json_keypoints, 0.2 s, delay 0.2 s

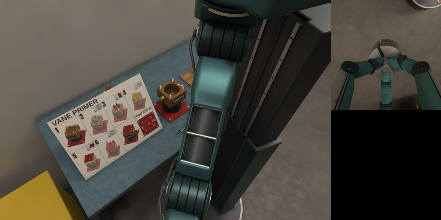R 472 382 261, 0 -1 -100, -83 55 0, 9, tips 0 -13 152, 12 7 152, -11 6 152. Base. Camera 347 353 950, -21 -58 -78, -93 37 -2
{"arm": {"points": [472.1, 382.8, 380.5, 484.3, 374.1, 260.6, 459.8, 390.3, 260.5], "thumb": [0.0, -12.8, 151.9], "index": [11.7, 6.7, 151.7], "middle": [-11.0, 6.3, 152.1]}, "base": [0.0, 0.0, 0.000]}

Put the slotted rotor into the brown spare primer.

{"arm": {"points": [474.2, 380.1, 381.4, 488.0, 371.1, 261.4, 460.1, 390.0, 261.5], "thumb": [0.0, 9.9, 138.1], "index": [-15.2, -8.9, 130.9], "middle": [16.9, -9.8, 130.3]}, "base": [-10.6, -0.2, 0.022]}
